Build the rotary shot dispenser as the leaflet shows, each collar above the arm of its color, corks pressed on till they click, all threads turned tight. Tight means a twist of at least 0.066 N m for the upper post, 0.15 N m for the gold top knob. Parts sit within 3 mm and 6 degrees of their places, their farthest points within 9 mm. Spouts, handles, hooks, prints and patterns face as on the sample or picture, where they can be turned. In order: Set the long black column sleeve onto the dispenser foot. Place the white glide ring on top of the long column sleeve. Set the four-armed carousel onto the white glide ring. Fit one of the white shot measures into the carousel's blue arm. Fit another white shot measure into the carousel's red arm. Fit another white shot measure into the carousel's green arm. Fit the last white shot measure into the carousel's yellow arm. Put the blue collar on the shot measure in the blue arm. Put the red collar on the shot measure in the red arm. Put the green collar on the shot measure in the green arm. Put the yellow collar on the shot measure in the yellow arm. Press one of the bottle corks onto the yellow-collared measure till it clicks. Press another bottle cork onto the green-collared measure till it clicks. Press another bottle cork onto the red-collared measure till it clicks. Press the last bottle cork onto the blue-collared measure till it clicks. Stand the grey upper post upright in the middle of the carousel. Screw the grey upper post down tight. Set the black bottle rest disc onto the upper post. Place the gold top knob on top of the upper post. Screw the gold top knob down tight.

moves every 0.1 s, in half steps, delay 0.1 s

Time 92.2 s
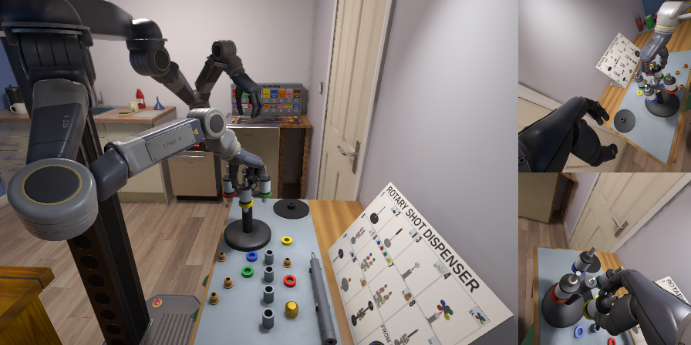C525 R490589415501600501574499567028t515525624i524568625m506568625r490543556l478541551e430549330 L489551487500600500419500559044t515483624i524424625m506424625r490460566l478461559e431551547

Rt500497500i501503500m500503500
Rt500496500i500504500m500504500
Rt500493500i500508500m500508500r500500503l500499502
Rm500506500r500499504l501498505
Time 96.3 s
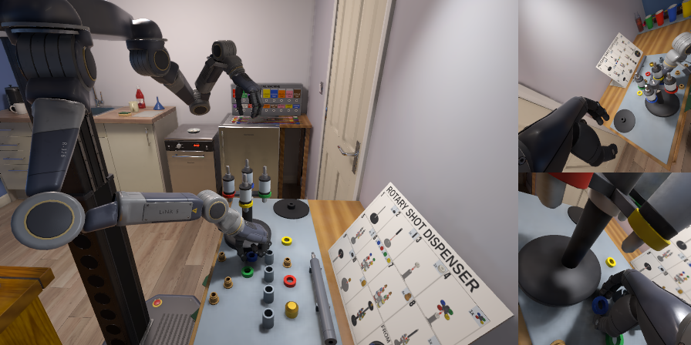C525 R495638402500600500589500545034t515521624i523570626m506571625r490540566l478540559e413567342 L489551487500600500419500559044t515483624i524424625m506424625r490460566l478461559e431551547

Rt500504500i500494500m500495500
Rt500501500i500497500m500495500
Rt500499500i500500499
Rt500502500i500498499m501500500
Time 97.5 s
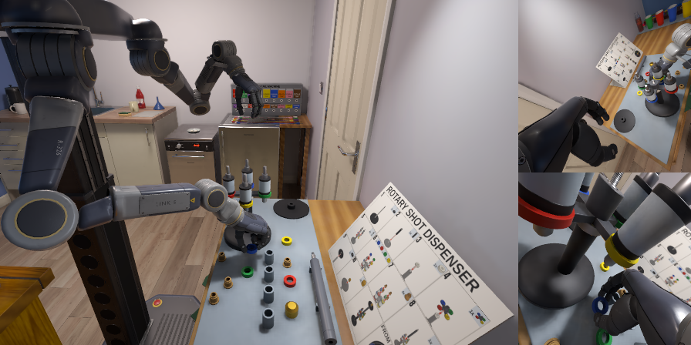C525 R495627401500600500589500545025t515525624i524565625m506565625r490540561l479540555e413565339 L489551487500600500419500559044t515483624i524424625m506424625r490460566l478461559e431551547

R501396486t502519495i498489498m499492498r500501497l500500498e518466467
R503394490500500500500t502521494i498488497m499491497r500501497l500501498e526464468
R508394496l500501498e533464474
R508394504t503521494r500501498l500501498e543466482
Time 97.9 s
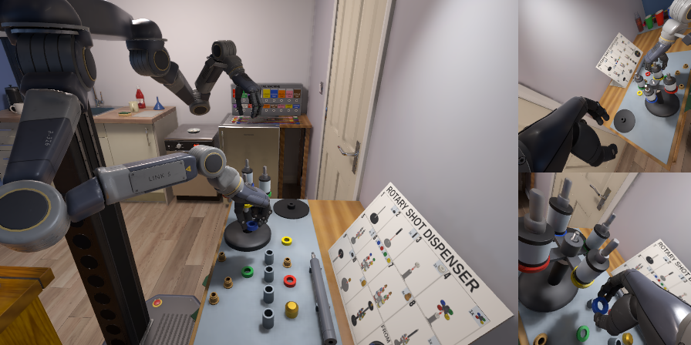C525 R496604398500600500589500545025t514525624i524564626m506565625r490541558l478541553e416558332 L489551487500600500419500559044t515483624i524424625m506424625r490460566l478461559e431551547

R509396512r500501499e553466487
R510400528e568466496
R508404544e581464507
R504416562r500501499e589466521
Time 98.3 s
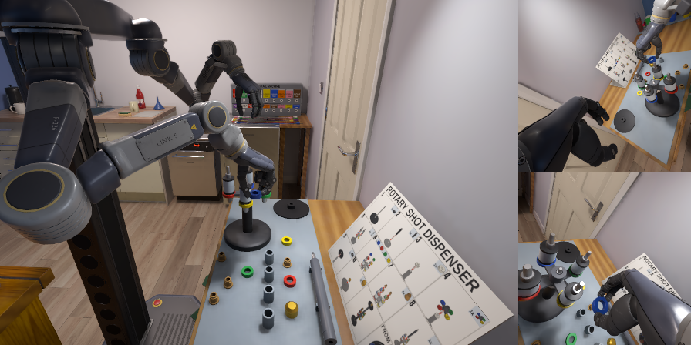C525 R498582403500600500589500545025t515525624i525564626m506565625r490542556l478541551e427551330 L489551487500600500419500558044t515483624i524424625m506424625r490460566l478461559e431551547

R498432578e594470535
R491452591e591478549
R481470597e586482563
R472488600e574490568
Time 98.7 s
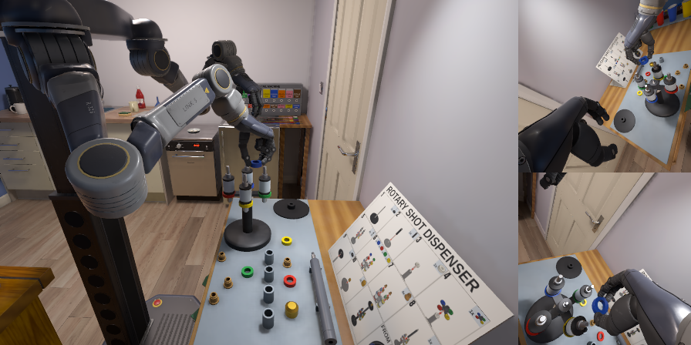C525 R498569420500600500589500545025t515525624i525564626m506565625r490543556l478541551e447544337 L489551487500600500419500559044t515483624i524424625m506424625r490460566l478461559e431551547

R467502596e560500573
R470512578e542504562
R475518555e525506545
R484520529
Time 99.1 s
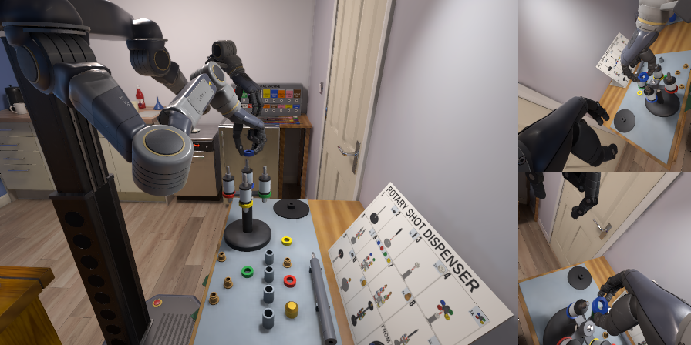C525 R492569440500600500589500545025t515525624i525564626m506565625r490543556l478541551e460543352 L489551488500600500419500559044t515483624i524424625m506424625r490460566l478461559e431551547

R492518506
R496510498
hold
R498500498
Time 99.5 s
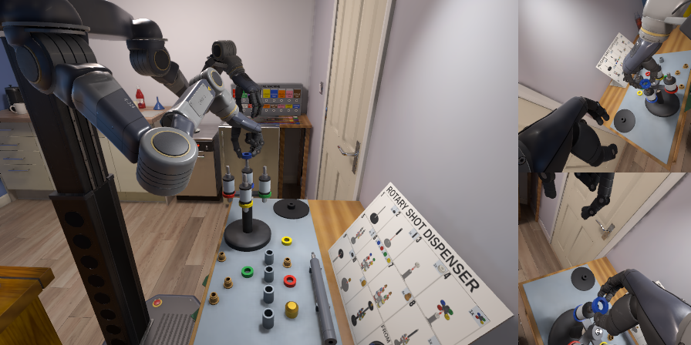C525 R490573442500600500589500545025t515525624i525564626m506565625r490543556l478541551e461545355 L489551487500600500419500559044t515483624i524424625m506424625r490460566l478461559e431551547

hold
R498502498i497487496m500492497
R498510498
R498518498
R498524498
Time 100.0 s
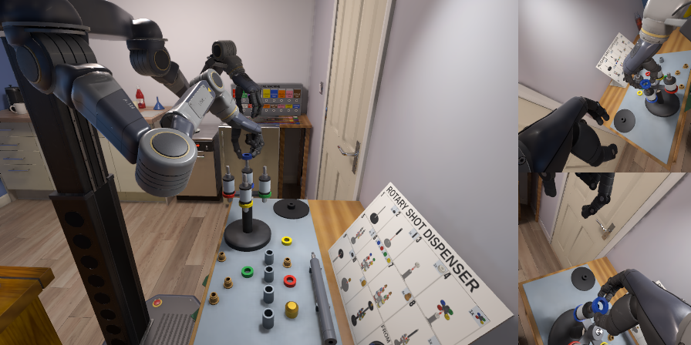C525 R491574442500600500589500545025t515525624i524564626m506565625r490543556l478541551e460545355 L489551488500600500419500559044t515483624i524424625m506424625r490460566l478461559e431551547

R498524498
R498524498
R498524498
R498522500
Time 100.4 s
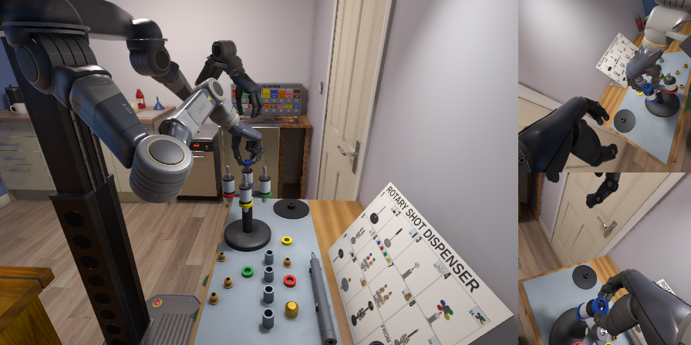C525 R491579442500600500589500545025t515525624i524564626m506565625r490543556l478541551e458548354 L489551487500600500419500559044t515483624i524424625m506424625r490460566l478461559e431551547

R498520498
R498512498
hold
hold
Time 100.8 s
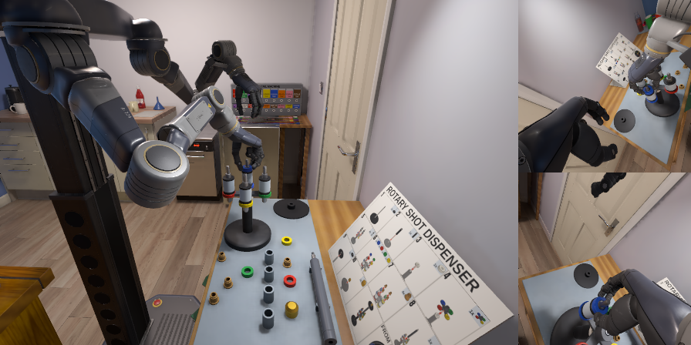C525 R491583442500600500589500545025t515525624i524564626m506565625r490543556l478541551e456550354 L489551487500600500419500559044t515483624i524424625m506424625r490460566l478461559e431551547

Rt502516496i499490497m500494498
Rt501505499i500497499m500498499
Rt500499500i500501500m500501500
Rt500498500i499502500m500502500
Rt500497500i499503500m500503500
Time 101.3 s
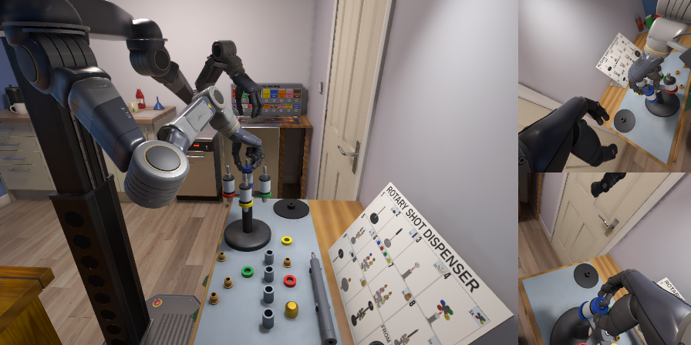C525 R491583442500600500589500545028t515523624i524566626m506566625r490543556l478541551e456550354 L489551487500600500419500559044t515483624i524424625m506424625r490460566l478461559e431551547

Rt500496500i500504500m500504500
Rt500491500i500512500m500510500r500500503l500500503
Rt500495500i500510500r500499504l500499503
Ri500507499r500498507l501498506
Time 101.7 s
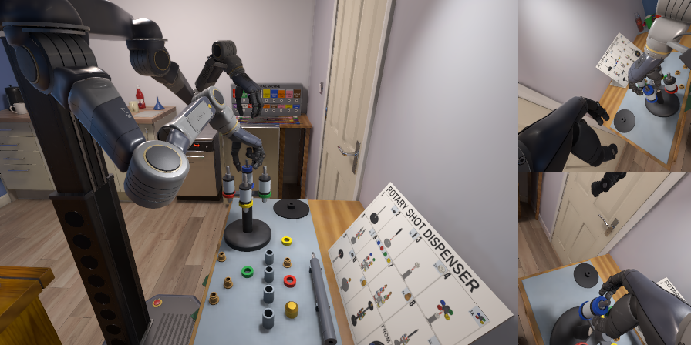C525 R491584442500600500589500545041t515517625i524574626m506573625r490543557l478541552e456550354 L489551487500600500419500559044t515483624i524424625m506424625r490460566l478461559e431551547

Ri500501499r500499504
R498496498r499500504l500500503
R498482498r500500502l500500502e510488499
R500470498r500500502l500500502e516482501
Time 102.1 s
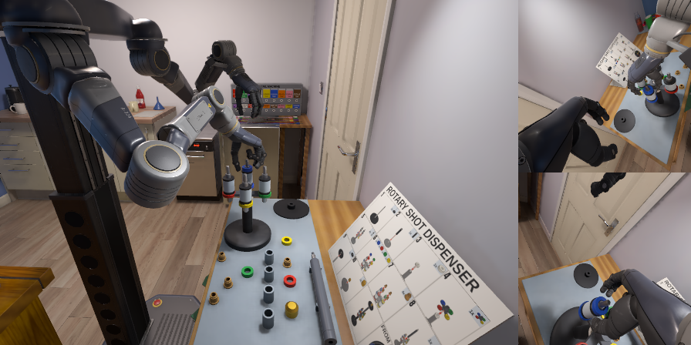C525 R491583442500600500589500545046t515516624i523577625m506577625r490541563l478540557e456550354 L489551487500600500419500559044t515483624i524424625m506424625r490460566l478461559e431551547

R510468491t500501500r500500502e512482497
R525472479r500500502e505482488
R546488457r500499501e490486471
R561504438r500499501e476492459
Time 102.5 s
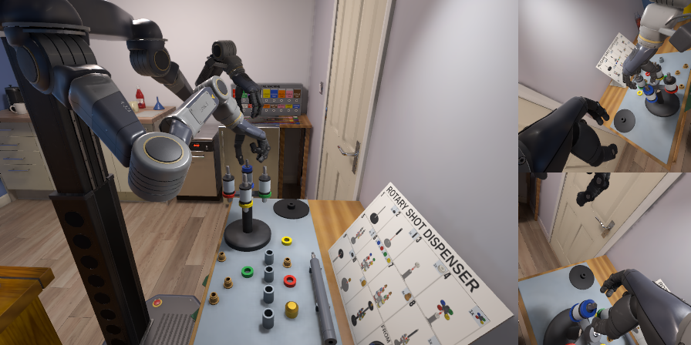C525 R495577439500600500589500545046t515516624i523577625m506577625r490541565l478540559e458546352 L489551488500600500419500559044t515483624i524424625m506424625r490460566l478461559e431551547

R560520426e463500454
R553534419e457506454
R543546417e454510459
R538552420e452512465
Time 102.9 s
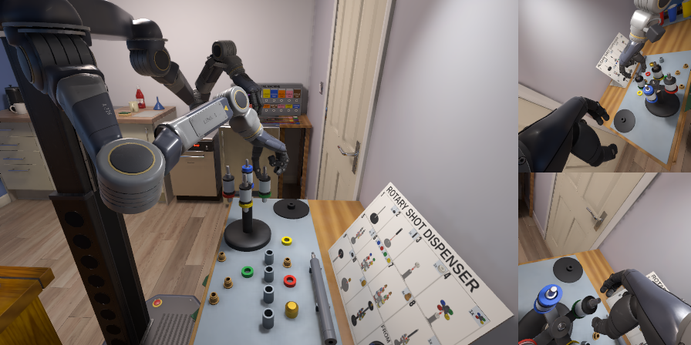C525 R508583423500600500589500545045t515517624i523577625m506577625r490540566l478540559e451546343 L489551487500600500419500558044t515483624i524424625m506424625r490460566l478461559e431551547

R532556422e452512471
R526562422e455512477
R522566423e457514480
R518568425e463512486
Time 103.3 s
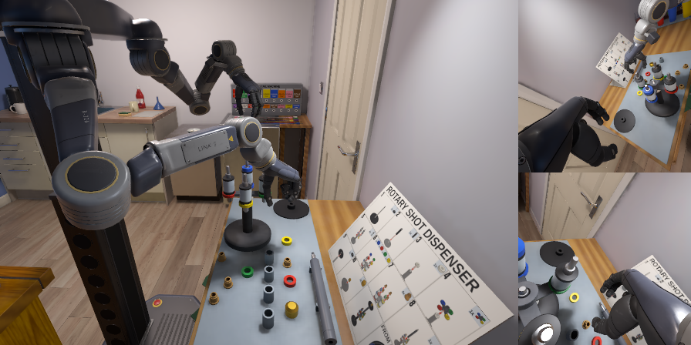C525 R515596405500600500589500545045t515517624i523577625m506577625r490540566l478540559e441549336 L489551487500600500419500559044t515483624i524424625m506424625r490460566l478461559e431551547

R514572429e467512490
R514574431e474512493
R512578433e480512499
R509580439e486514505
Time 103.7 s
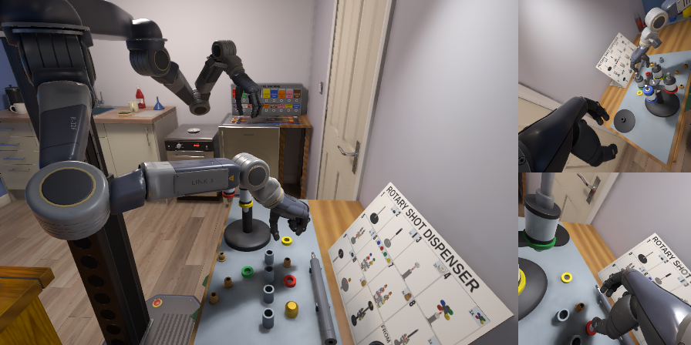C525 R519612390500600500589500545045t515517624i523577625m506577625r490540566l478540559e433551333 L489551487500600500419500559044t515483624i524424625m506424625r490460566l478461559e431551547

R505580450e492514508
R504576462e499516514
R501558478e503514514
R498536492
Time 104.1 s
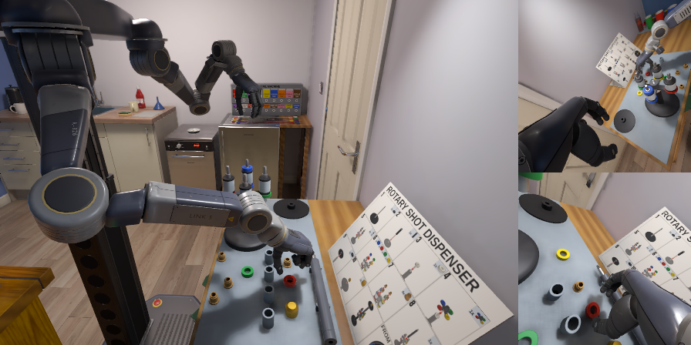C525 R521630379500600500589500545045t515517624i523577625m506577625r490540566l478540559e431555335 L489551487500600500419500558044t515483624i524424625m506424625r490460566l478461559e431551547

R498516498
hold
hold
R498498500
R498502500
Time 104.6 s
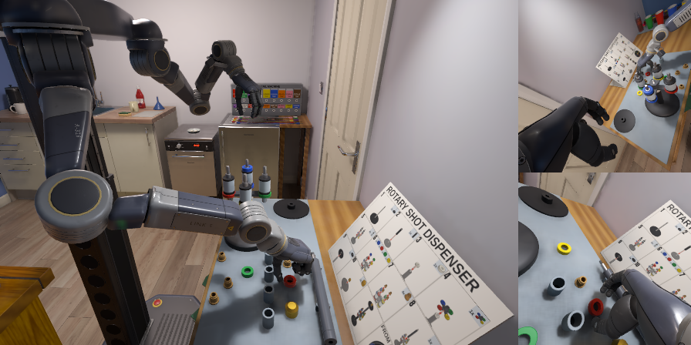C525 R521633379500600500589500545045t515517624i523577625m506577625r490540566l478540559e431556336 L489551487500600500419500559044t515483624i524424625m506424625r490460566l478461559e431551547

R498518500
R498532500
R498524500
hold
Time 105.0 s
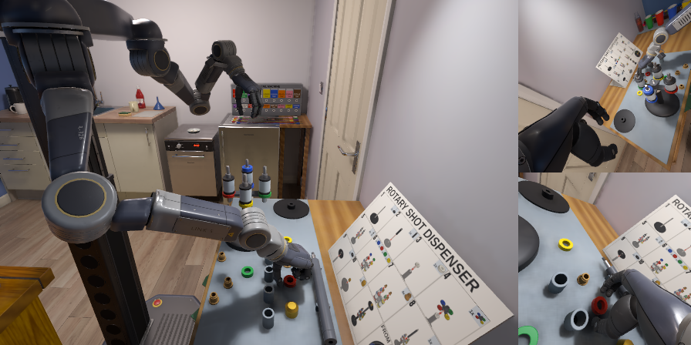C525 R521638379500600500589500545045t515517624i523577625m506577625r490540566l478540559e432557338 L489551487500600500419500559044t515483624i524424625m506424625r490460566l478461559e431551547

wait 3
Rt500504500i500497500m500496500
Rt500505500i500496500m500495500
Rt500505500i500496500m500495500
Rt500504500i500496500m500495500
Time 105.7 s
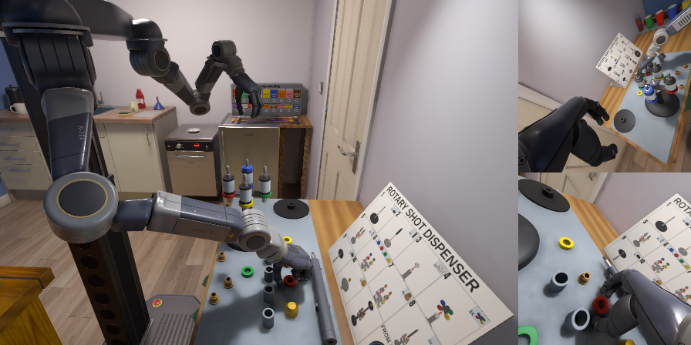C525 R521638379500600500589500545040t515519624i523575625m506574625r490540566l478540559e432558338 L489551487500600500419500559044t515483624i524424625m506424625r490460566l478461559e431551547

Rt500504500i500496500m500495500
Rt500504500i500496500m500495500
Rt500504500i500496500m500495500
Rt500505500i500496500m500495500
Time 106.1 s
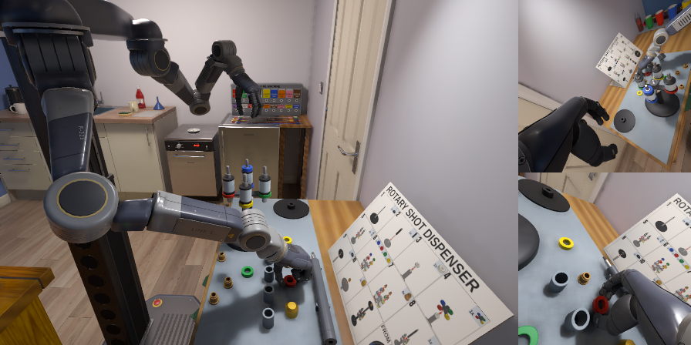C525 R521638379500600500589500545030t515524625i523570625m506568625r490540566l478540559e432558338 L489551487500600500419500559044t515483624i524424625m506424625r490460566l478461559e431551547

Rt500500499i500496500m501500500
Ri500496500
Rt501509498i500498499m500496498r500500499
Rt501517496i499496498m499492497r500500497l501500498
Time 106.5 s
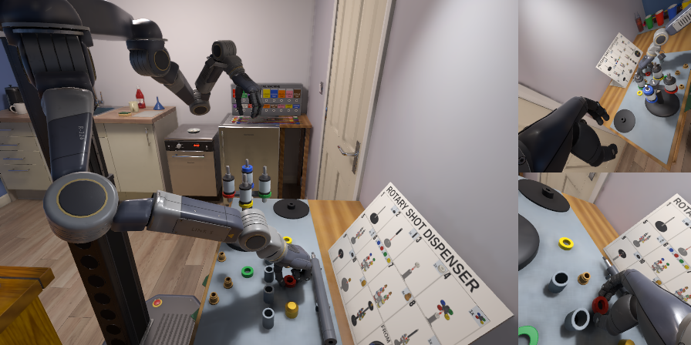C525 R521638379500600500589500545029t515523624i524567625m507567626r490540566l478540559e432558338 L489551487500600500419500559044t515483624i524424625m506424625r490460566l478461559e431551547

R498496500t501515497i499497499m499493498
R498482500t501514497i499495499m500493498r500500497l501500497
R496464500t501514497i499494499m500492498r500500497
R494440504m500491497l501500498e495480478
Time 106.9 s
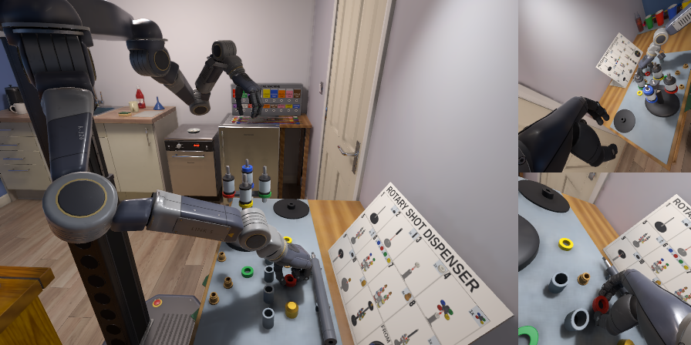C525 R521637379500600500589500545026t515527624i523567625m506567625r490540563l479540557e431557338 L489551487500600500419500559044t515483624i524424625m506424625r490460566l478461559e431551547

R490420509r500500497l500500498e492472472
R483408513l500500498e490472472
R479402519t501515496i500493498r500501497l500500498e491474474
R475402523t501517495m499490496r500501497l500501498e495474476
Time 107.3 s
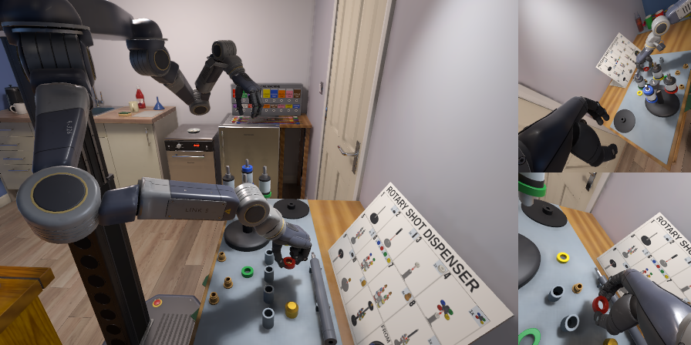C525 R519621381500600500589500545025t515526624i523567625m507567626r490540560l479540554e429553332 L489551487500600500419500559044t515483624i524424625m506424625r490460566l478461559e431551547

R472404528t501519495i499492498m499489496l500501498e499474478
R470408532t501520494i499492498r500501498e503474482
R466410536l500501499e507474486
R460414540r499501499l500501499e509476489
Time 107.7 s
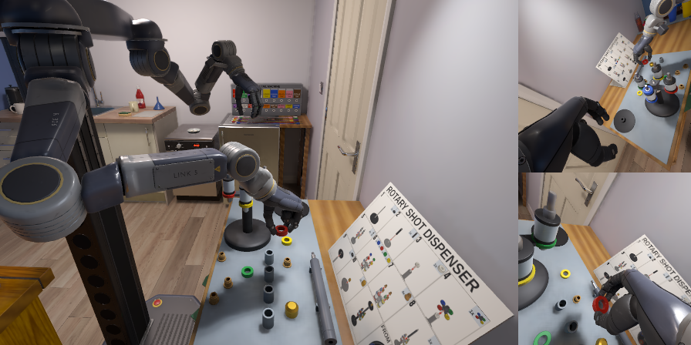C525 R514599387500600500589500545025t515527624i524566625m506566625r490541557l478541552e428547327 L489551487500600500419500559044t515483624i524424625m506424625r490460566l478461559e431551547

R456418545e514478493
R453424551e522480497
R451430555r500502499e528480500
R447438559
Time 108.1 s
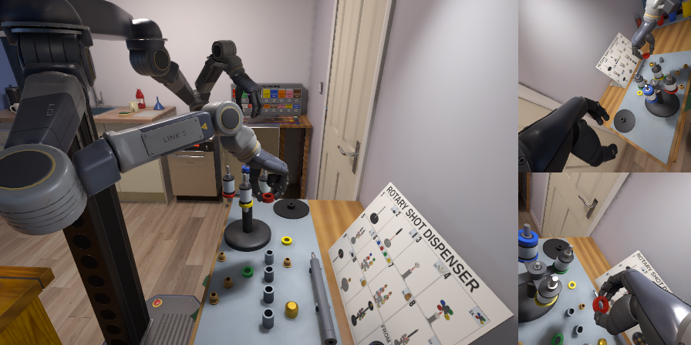C525 R504581396500600500589500545025t515527624i524566625m506566625r490542556l478542551e430542325 L489551487500600500419500559044t515483624i524424625m506424625r490460566l478461559e431551547

R441446563
R438458570
R436468574
R434484576e562498541
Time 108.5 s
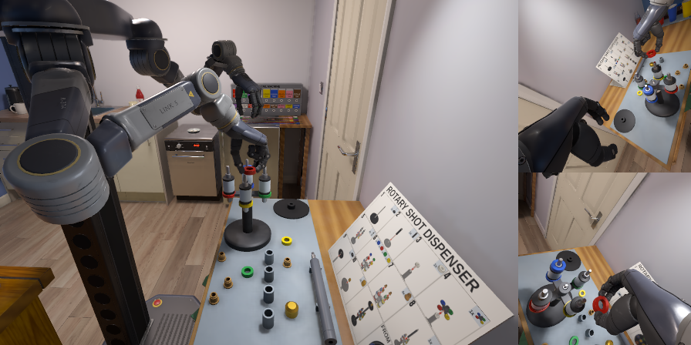C525 R492570410500600500589500545025t515527624i524566625m506567625r490543556l478542551e439540328 L489551487500600500419500558044t515483624i524424625m506424625r490460566l478461559e431551547

R436498572e559502545
R447512559
R462520542
R479522521
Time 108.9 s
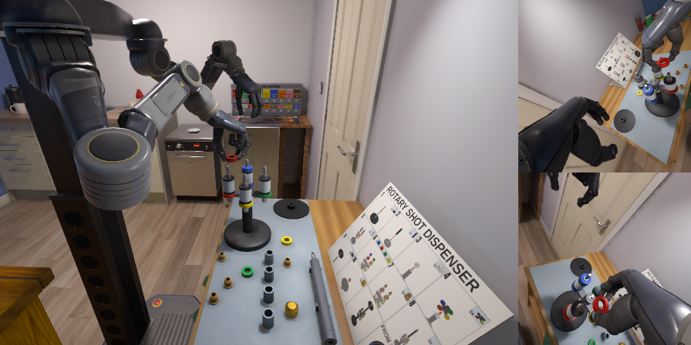C525 R479569425500600500589500545025t515527624i524566625m506567625r490543556l478542551e450541338 L489551487500600500419500559044t515483624i524424625m506424625r490460566l478461559e431551547

R490520507
R496512498
hold
hold
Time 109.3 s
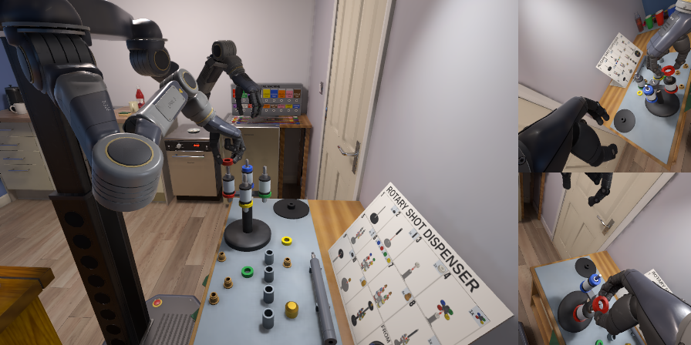C525 R477573428500600500589500545025t515527624i524566625m506567625r490543556l478542551e451543340 L489551487500600500419500559044t515483624i524424625m506424625r490460566l478461559e431551547

hold
R498510500
R498520500t501519495i498491498
R498524500
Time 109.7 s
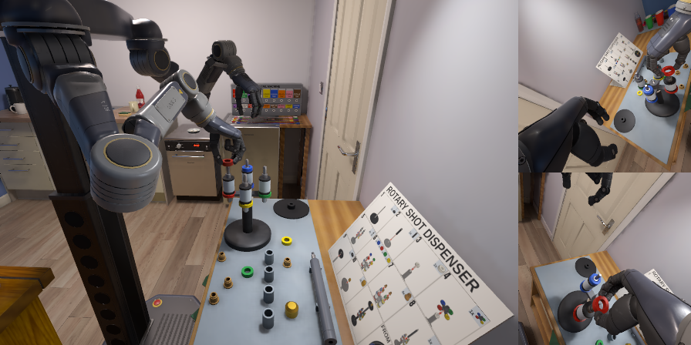C525 R477574428500600500589500545025t515527624i524566625m506567625r490543556l478542551e450544340 L489551487500600500419500559044t515483624i524424625m506424625r490460566l478461559e431551547

R496526498
R498526498
R498524498
R498522500e494502496
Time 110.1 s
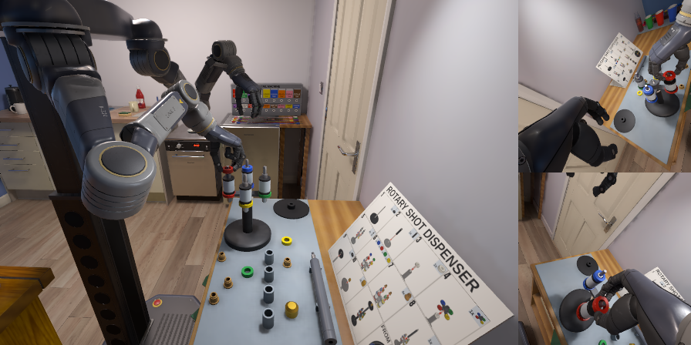C525 R477580428500600500589500545025t515527624i523566625m506566625r490543556l478542551e447546339 L489551487500600500419500559044t515483624i524424625m506424625r490460566l478461559e431551547

R498520500
hold
hold
R498500498
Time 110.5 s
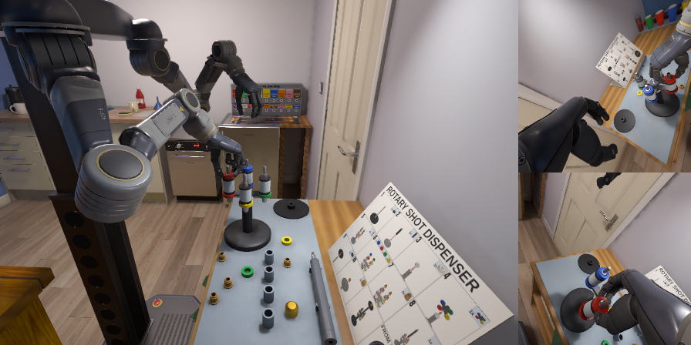C525 R477584428500600500589500545025t515526624i523566625m506566625r490543556l478542551e446547339 L489551487500600500419500559044t515483624i524424625m506424625r490460566l478461559e431551547

hold
Rt500515496i499494498m500491497
Rt500505499i500498499m500497499
Rt500499500i500501500m500501500
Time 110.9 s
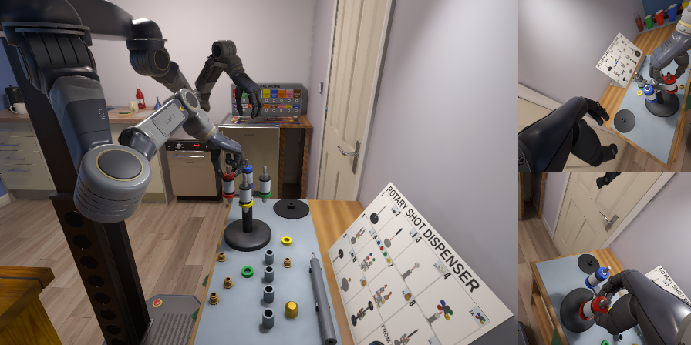C525 R477584428500600500589500545025t515526624i523566625m506566625r490543556l478542551e446547339 L489551487500600500419500559044t515483624i524424625m506424625r490460566l478461559e431551547

Rt500498500i500502500m500502500
Rt500497500i500504500m500503500
Rt500496500i500504500m500504500
Rt500492500i500508500m500509500r500498504l501498502
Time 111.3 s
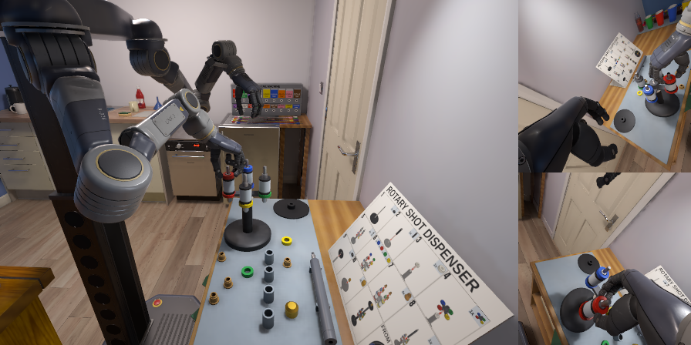C525 R477584428500600500589500545031t515523624i523569625m506569626r490543556l478542551e446547339 L489551487500600500419500559044t515483624i524424625m506424625r490460566l478461559e431551547

Rl501497503
Rt500496500i500505500r500498507l500499504
Rr500500504l500499503
R498496500r500500503l500500502
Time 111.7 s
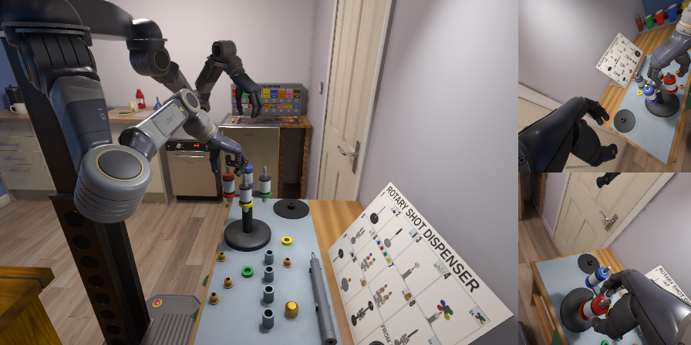C525 R477584428500600500589500545045t514517625i523576625m506577626r490541561l478540554e446547339 L489551487500600500419500559044t515483624i524424625m506424625r490460566l478461559e431551547

R498482500r500500502l500500502
R496468496r500500502
R495462482r500500502l501500502
R494462462500498500500r500500502l501500502
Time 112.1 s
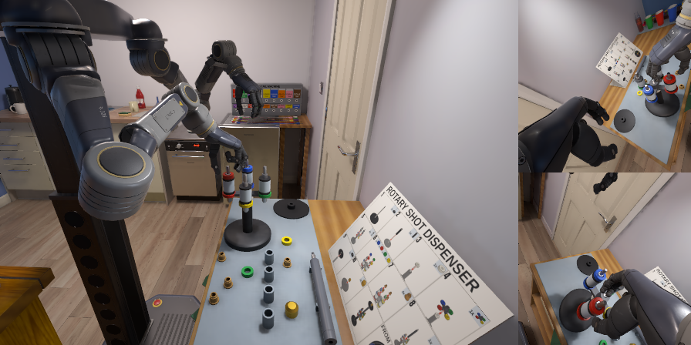C525 R477579428500600500589500545045t514517625i523577625m506577626r490541564l478540557e447546339 L489551487500600500419500559044t515483624i524424625m506424625r490460566l478461559e431551547

R490470434500496500500
R489482412500494500500r500499501l500500502e409466423
R493510404500494500500r500499501e384468424
R499538410500494500500e376476441
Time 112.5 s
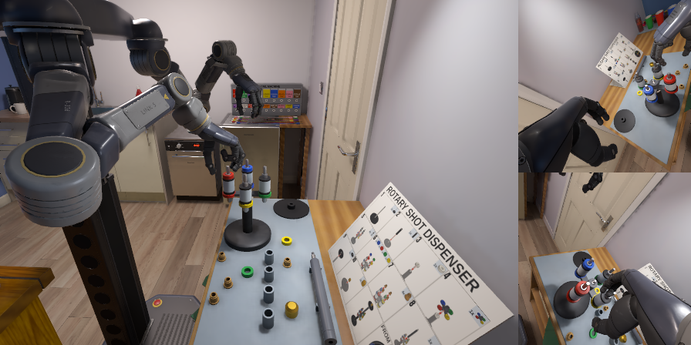C525 R476574412500600500588500548045t514517625i523577625m506577626r490541566l479539559e436541327 L489551487500600500419500559044t515483624i524424625m506424625r490460566l478461559e431551547

R508562423500494500500e394486464
R516578437500496500500e421492482
R523588451500496500500e452502495
R528592460500496500500
